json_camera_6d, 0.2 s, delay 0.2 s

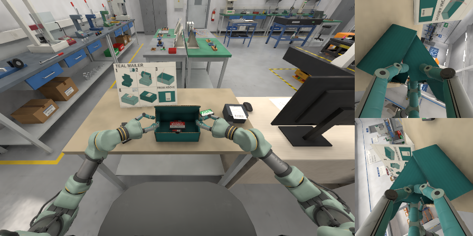R 120 15 623, -67 -29 68, -39 92 1, 4, tips 0 -6 147, 7 3 146, -14 9 150. L -119 22 618, 68 -28 67, -37 -93 -1, 27, tips 0 22 146, 19 -11 147, -18 -11 146. Base. Head 0 45. Camera 579, 0 -70 -71
{"right": {"position": [0.120, 0.015, 0.623], "rotation": [0.634, 0.258, 0.729, -0.387, 0.922, 0.010], "gripper": 0.004, "thumb": [0.000, -0.006, 0.147], "index": [0.007, 0.003, 0.146], "middle": [-0.014, 0.009, 0.150]}, "left": {"position": [-0.119, 0.022, 0.618], "rotation": [-0.628, 0.246, 0.738, -0.369, -0.929, -0.005], "gripper": 0.027, "thumb": [0.000, 0.022, 0.146], "index": [0.019, -0.011, 0.147], "middle": [-0.018, -0.011, 0.146]}, "base": [0.000, 0.000, 0.000], "head": [-0.001, 0.785]}

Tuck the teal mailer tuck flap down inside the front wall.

{"right": {"position": [0.117, 0.017, 0.624], "rotation": [0.633, 0.256, 0.730, -0.378, 0.926, 0.003], "gripper": 0.000, "thumb": [0.000, 0.003, 0.142], "index": [-0.001, -0.001, 0.141], "middle": [0.000, 0.000, 0.142]}, "left": {"position": [-0.119, 0.033, 0.534], "rotation": [-0.665, 0.103, 0.740, -0.141, -0.990, 0.011], "gripper": 0.054, "thumb": [0.000, 0.035, 0.146], "index": [0.030, -0.018, 0.147], "middle": [-0.031, -0.018, 0.146]}, "base": [0.000, 0.000, 0.000], "head": [0.000, 0.785]}
